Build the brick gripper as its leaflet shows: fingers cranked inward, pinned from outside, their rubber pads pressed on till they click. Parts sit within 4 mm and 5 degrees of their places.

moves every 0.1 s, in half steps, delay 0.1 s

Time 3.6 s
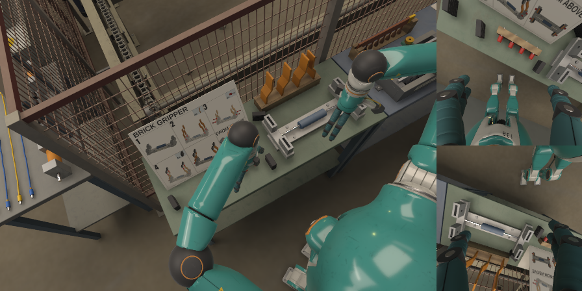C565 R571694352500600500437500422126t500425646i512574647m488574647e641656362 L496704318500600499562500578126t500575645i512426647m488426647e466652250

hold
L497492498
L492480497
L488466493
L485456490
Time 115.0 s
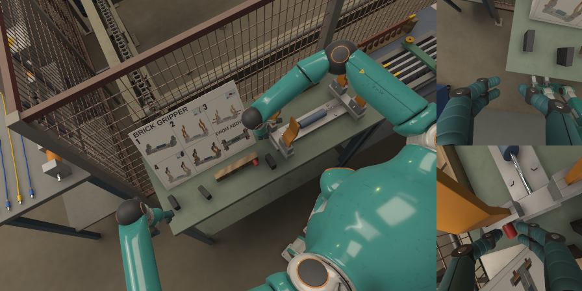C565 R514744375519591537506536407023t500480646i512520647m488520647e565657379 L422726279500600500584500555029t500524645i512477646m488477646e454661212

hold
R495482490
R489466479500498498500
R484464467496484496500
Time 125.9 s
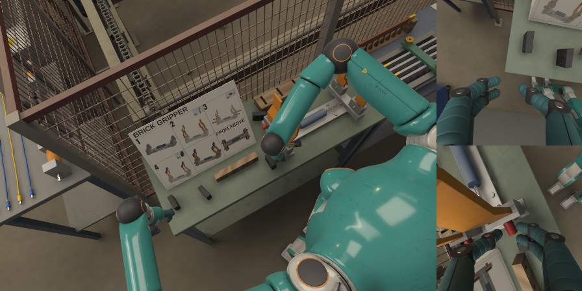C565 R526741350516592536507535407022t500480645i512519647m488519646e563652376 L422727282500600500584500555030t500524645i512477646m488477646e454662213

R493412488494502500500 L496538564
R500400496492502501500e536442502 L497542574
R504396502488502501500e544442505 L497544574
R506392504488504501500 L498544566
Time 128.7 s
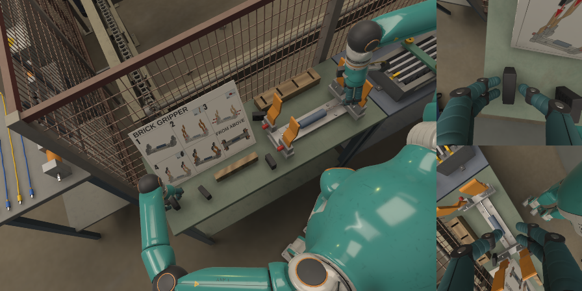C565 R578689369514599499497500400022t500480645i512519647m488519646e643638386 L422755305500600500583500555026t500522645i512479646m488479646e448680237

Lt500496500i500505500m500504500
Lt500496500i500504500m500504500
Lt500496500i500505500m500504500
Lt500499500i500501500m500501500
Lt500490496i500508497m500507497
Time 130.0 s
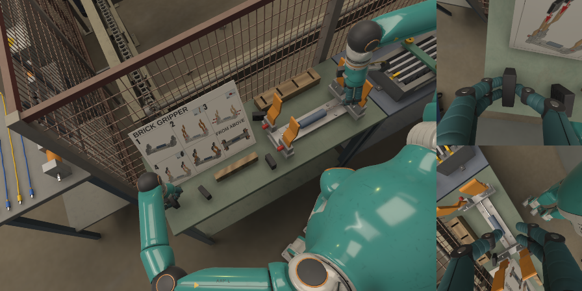C565 R578688368514599499497500400022t500480645i512519647m488519646e643638386 L424747307500600500583500555015t500516644i512484646m488484646e448676237

L561442546
L574454553500502500500
L576458555500502500500
L576458555
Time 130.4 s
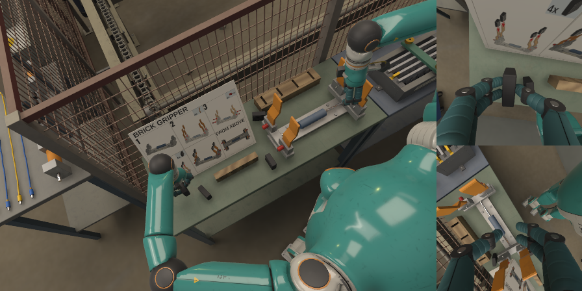C565 R578689369514599499497500400022t500480645i512519647m488519646e643638386 L437737316499600500584501554015t500516644i512484646m488484646e448673242

L578458555500502500500e505480550
L578458555
L576458555500502498500
L576456555500502498500
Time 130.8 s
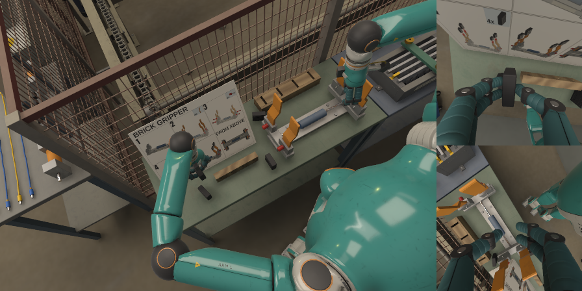C565 R578689369514599499497500400022t500480645i512519647m488519646e643638386 L454728329499600500585501553015t500516644i512484646m488484646e449670253

L576458553500502498500
L576458555500502500500
L576458555500502500500
L576458555
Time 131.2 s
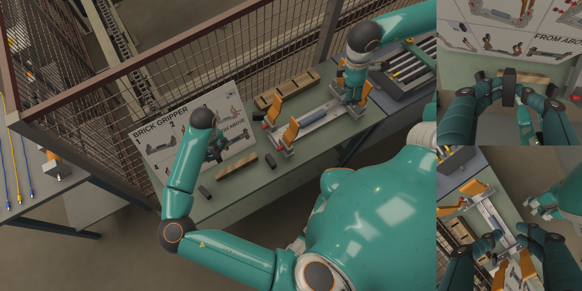C565 R578688368514599499497500400022t500480645i512519647m488519646e643638386 L473717342500600500586501552015t500516644i512484646m488484646e455665270

L576458555500502500500
L576458555
L578458555500502500500
L578458555
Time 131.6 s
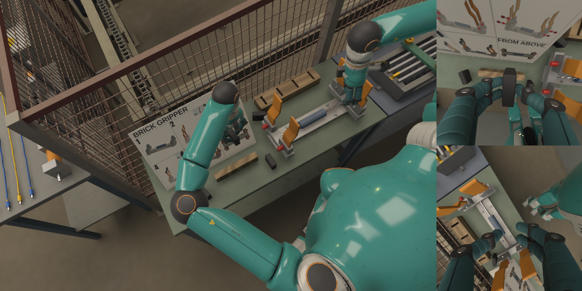C565 R578689368514599499497500400022t500480645i512519647m488519646e643638386 L489708355500600499586501551015t500516644i512484646m488484646e464660286

L576456555502502500500
L576458555502502500500
L576458555500502500500
L576458553500502500500
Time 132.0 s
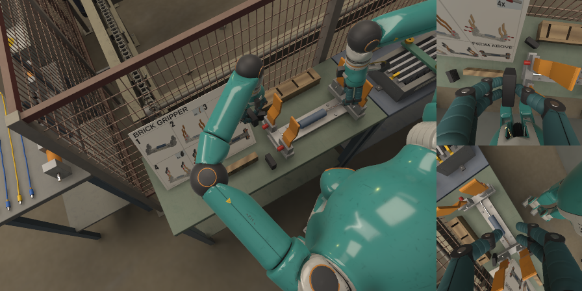C565 R578689368514599499497500400022t500480645i512519647m488519646e643638386 L506699367500600499587501549015t500516644i512484646m488484646e478655300

L578458555
L576460553500502500500
L567468548
L555482538502502500500
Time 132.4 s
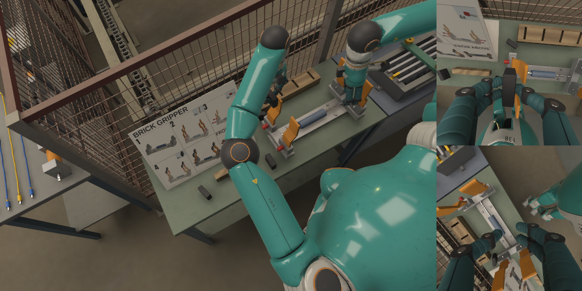C565 R578689369514599499497500400022t500480645i512519647m488519646e643638386 L521691377500600499588501548015t500516644i512484646m488484646e494650309

R500500500 L530508522
L509526509
L498522502
hold
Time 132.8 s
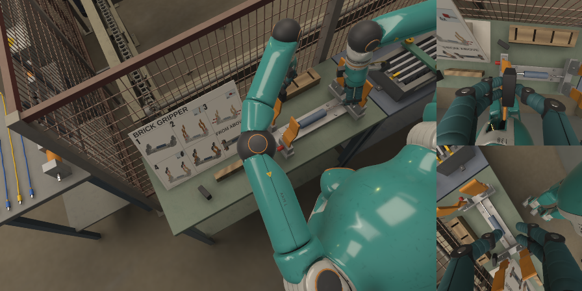C565 R578689369514599499497500400022t500480645i512519647m488519646e643638386 L526693382500600499588501548015t500516644i512484646m488484646e503650313

hold
hold
Li500522490m500521491
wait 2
L500502502498500502500
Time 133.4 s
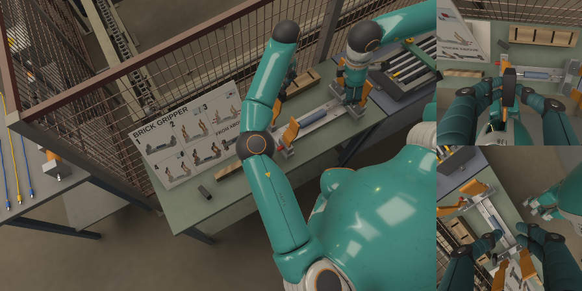C565 R578689369514599499497500400022t500480645i512519647m488519646e643638386 L526693382500600500588500548015t500516644i512484646m488484646e503651313

L502506504498502506500
L502510504499502510500
L500510504499502508500
L500510502
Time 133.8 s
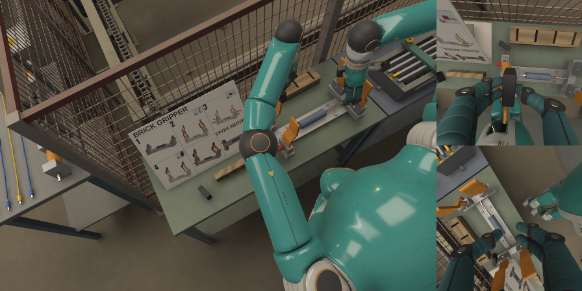C565 R578689369514599499497500400022t500480645i512519647m488519646e643638386 L527695382495600499588505547015t500516644i512484646m488484646e506651314

L500510500
L498510500
L498510500
L498510498
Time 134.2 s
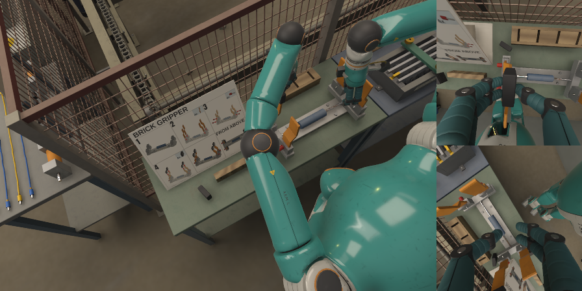C565 R578689369514599499497500400022t500480645i512519647m488519646e643638386 L526697383494600498588506546015t500516644i512484646m488484646e505652314

L496510498502500498500
L494510498
L494508496502498498500
L496508496
